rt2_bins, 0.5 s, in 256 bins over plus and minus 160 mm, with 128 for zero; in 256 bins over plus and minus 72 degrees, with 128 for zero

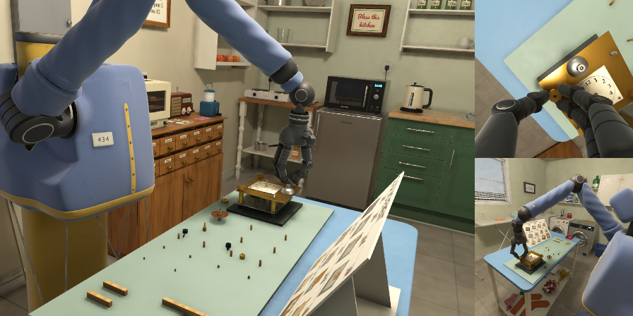R 655 276 105, 0 -1 -100, -54 -84 1, 12, tips 0 -19 177, 15 15 178, -15 16 178. Base. Camera 1141 -782 472, -53 81 -26, 82 57 8

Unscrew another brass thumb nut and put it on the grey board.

0 127 128 128 129 128 216 255 128 128 128 128 128 128 128 128 128 128 128 128
